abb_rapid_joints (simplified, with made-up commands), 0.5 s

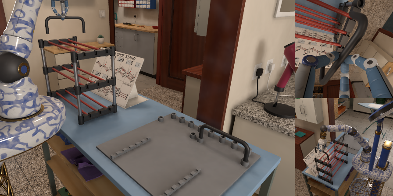R joints -33 30 25 50 -7 88 -28, 429 422 1274, 7 25 -97, 15 96 25, 9, tips 0 -20 146, 5 7 143, -7 7 143. Torso joints 580. Base. Camera -97 -881 1366, 61 68 -40, 75 -66 2
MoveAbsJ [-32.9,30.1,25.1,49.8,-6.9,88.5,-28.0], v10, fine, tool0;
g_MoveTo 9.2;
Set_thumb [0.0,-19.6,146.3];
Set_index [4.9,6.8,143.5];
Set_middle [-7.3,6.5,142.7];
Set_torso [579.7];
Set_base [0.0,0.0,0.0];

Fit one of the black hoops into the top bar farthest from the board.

MoveAbsJ [-36.4,32.6,27.4,49.5,-7.6,85.8,-32.8], v150, fine, tool0;
g_MoveTo 0.0;
Set_thumb [0.0,-5.6,139.8];
Set_index [-5.2,-3.0,135.6];
Set_middle [0.8,-1.0,136.8];
